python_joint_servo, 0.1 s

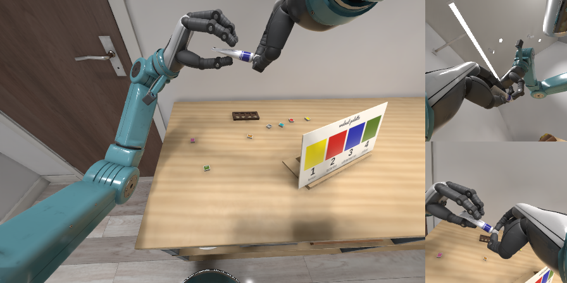R joints 131 33 -73 121 -111 97 -76, 519 -64 1105, 32 30 -90, 94 -23 25, 1, tips 18 35 107, 18 57 108, 6 45 63. L joints 68 4 -15 84 129 -67 -56, 528 -8 1123, -21 -97 -13, 5 12 -99, 18, tips 15 -31 125, 24 -63 126, 6 -63 126. Torso joints 151. Base. Head 3 47. Camera 221 4 1201, 68 3 -73, 5 -100 0
right.servo_j([2.291, 0.569, -1.268, 2.111, -1.943, 1.690, -1.329])
right.gripper.move(0.001)
right.move_thumb(0.018, 0.035, 0.107)
right.move_index(0.018, 0.057, 0.108)
right.move_middle(0.006, 0.045, 0.063)
left.servo_j([1.182, 0.074, -0.259, 1.459, 2.245, -1.162, -0.971])
left.gripper.move(0.018)
left.move_thumb(0.015, -0.031, 0.125)
left.move_index(0.024, -0.063, 0.126)
left.move_middle(0.006, -0.063, 0.126)
torso.move(0.151)
base.move(0.000, 0.000, 0.000)
head.move(0.051, 0.820)

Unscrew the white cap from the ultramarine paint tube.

right.gripper.move(0.000)
right.move_thumb(0.019, 0.050, 0.099)
right.move_index(0.022, 0.041, 0.096)
left.servo_j([1.184, 0.072, -0.264, 1.458, 2.238, -1.159, -0.968])
left.gripper.move(0.017)
left.move_thumb(0.015, -0.030, 0.125)
left.move_middle(0.006, -0.064, 0.125)
